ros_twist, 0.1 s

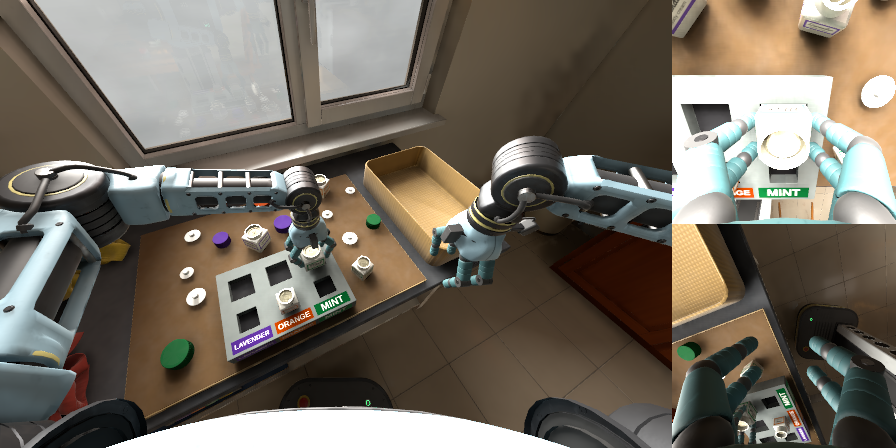R 342 -225 192, 0 0 -100, -100 -9 0, 53, tips 19 -35 131, 19 34 131, -19 34 131, -19 -34 131. L 440 62 77, 0 0 -100, 41 -91 0, 50, tips 19 32 130, 19 -34 131, -19 -34 131, -19 33 131. Base. Head 0 51. Camera 130 -1 582, 63 0 -78, 0 -100 0

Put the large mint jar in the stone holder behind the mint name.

right_twist: {linear: {x: 0.000, y: 0.000, z: 0.000}, angular: {x: 0.00, y: 0.00, z: 0.00}}
right_gripper: {position: 0.053}
right_thumb: {thumb_x: 0.000, thumb_y: 0.000, thumb_z: 0.000}
right_index: {index_x: 0.000, index_y: 0.000, index_z: 0.000}
right_middle: {middle_x: 0.000, middle_y: 0.000, middle_z: 0.000}
right_ring: {ring_x: 0.000, ring_y: 0.000, ring_z: 0.000}
left_twist: {linear: {x: 0.000, y: 0.000, z: 0.000}, angular: {x: 0.00, y: 0.00, z: 0.00}}
left_gripper: {position: 0.051}
left_thumb: {thumb_x: 0.000, thumb_y: 0.086, thumb_z: 0.010}
left_index: {index_x: 0.000, index_y: -0.136, index_z: 0.020}
left_middle: {middle_x: 0.000, middle_y: -0.136, middle_z: 0.020}
left_ring: {ring_x: 0.000, ring_y: 0.136, ring_z: 0.020}
cmd_vel: {linear: {x: 0.000, y: 0.000}, angular: {z: 0.00}}
head: {pan: 0.00, tilt: 0.00}
